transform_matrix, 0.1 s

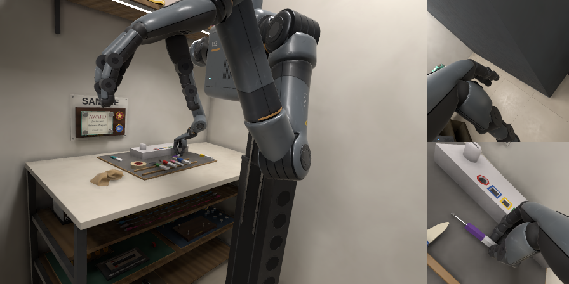R 17 -622 29, 2 1 -100, 61 -79 0, 5, tips 17 37 123, 25 59 124, 6 58 124, -13 42 59. L 421 359 384, 1 0 -100, -100 0 -1, 96, tips 17 13 122, 29 -106 123, 6 -107 125, -18 -107 121. Base. Camera 503 704 402, -46 -87 -20, -89 44 11
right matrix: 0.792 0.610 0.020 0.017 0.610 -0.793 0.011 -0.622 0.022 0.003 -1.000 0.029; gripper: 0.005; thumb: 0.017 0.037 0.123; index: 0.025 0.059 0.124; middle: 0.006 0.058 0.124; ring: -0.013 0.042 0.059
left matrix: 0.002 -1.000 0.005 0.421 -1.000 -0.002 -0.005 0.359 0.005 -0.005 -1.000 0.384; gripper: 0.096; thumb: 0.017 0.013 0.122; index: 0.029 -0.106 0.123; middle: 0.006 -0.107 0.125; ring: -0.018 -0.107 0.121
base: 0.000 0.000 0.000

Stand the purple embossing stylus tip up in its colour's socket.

right matrix: 0.736 0.676 0.018 -0.006 0.676 -0.736 0.013 -0.630 0.022 0.003 -1.000 0.028; gripper: 0.000; thumb: 0.017 0.040 0.122; index: 0.025 0.057 0.124; middle: 0.006 0.056 0.123; ring: -0.013 0.041 0.059
left matrix: 0.002 -1.000 0.006 0.421 -1.000 -0.002 -0.004 0.358 0.004 -0.006 -1.000 0.384; index: 0.029 -0.106 0.124
